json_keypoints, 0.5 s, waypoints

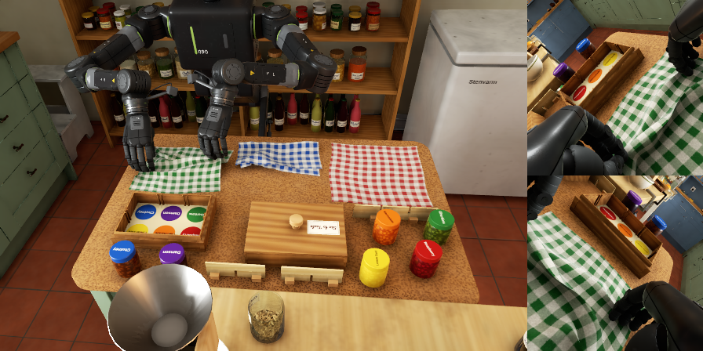R 614 -95 876, 3 1 -100, 98 21 3, 51, tips 16 12 124, 21 77 126, 4 80 125, -12 80 121, -28 80 109. L 611 88 910, 1 0 -100, -96 29 -1, 0, tips 16 -49 119, 22 -53 125, 4 -52 124, -13 -48 122, -28 -50 109. Base. Camera 1470 338 1590, -75 -10 -66, -10 99 -3
{"right": {"points": [610.6, -96.4, 995.8, 579.1, -102.7, 874.8, 648.7, -87.7, 876.9], "thumb": [15.5, 12.5, 124.2], "index": [21.4, 77.4, 125.5], "middle": [4.4, 80.1, 124.8], "ring": [-12.2, 80.1, 121.2], "little": [-27.8, 80.2, 109.4]}, "left": {"points": [610.2, 88.2, 1030.1, 601.4, 90.9, 910.1, 620.5, 85.1, 910.2], "thumb": [15.9, -49.2, 119.5], "index": [22.2, -53.3, 125.1], "middle": [4.1, -51.7, 124.0], "ring": [-12.6, -47.9, 121.9], "little": [-27.6, -50.5, 109.5]}, "base": [0.0, 0.0, 0.000]}

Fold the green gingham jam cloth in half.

{"right": {"points": [605.6, -97.0, 992.4, 562.6, -105.8, 871.2, 654.8, -86.1, 873.7], "thumb": [15.3, -1.5, 123.9], "index": [21.4, 84.6, 125.5], "middle": [3.3, 91.2, 124.9], "ring": [-12.2, 84.7, 121.2], "little": [-28.0, 86.8, 109.4]}, "left": {"points": [610.4, 87.9, 1030.1, 601.3, 90.7, 910.0, 620.9, 84.8, 910.2], "thumb": [18.1, -64.5, 111.1], "index": [20.1, -38.6, 118.0], "middle": [4.7, -45.7, 120.9], "ring": [-12.6, -47.8, 121.9], "little": [-27.6, -50.4, 109.5]}}
